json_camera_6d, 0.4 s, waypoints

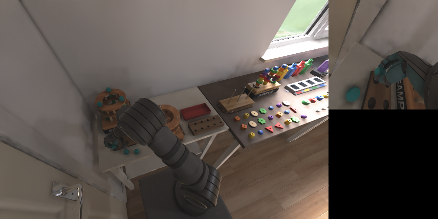R -275 198 731, 0 64 76, -100 0 0, 20, tips 13 23 104, 20 56 105, 5 57 105. Base. Camera 743, 0 -64 -76
{"arm": {"position": [-0.275, 0.198, 0.731], "rotation": [-0.002, 0.765, -0.644, -1.000, -0.004, -0.002], "gripper": 0.020, "thumb": [0.013, 0.023, 0.104], "index": [0.020, 0.056, 0.105], "middle": [0.005, 0.057, 0.105]}, "base": [0.000, 0.000, 0.000]}

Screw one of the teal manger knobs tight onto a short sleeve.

{"arm": {"position": [-0.267, 0.158, 0.694], "rotation": [-0.002, 0.764, -0.645, -1.000, -0.005, -0.002], "gripper": 0.006, "thumb": [0.013, 0.033, 0.102], "index": [0.019, 0.051, 0.103], "middle": [0.005, 0.051, 0.103]}, "base": [0.000, 0.000, 0.000]}
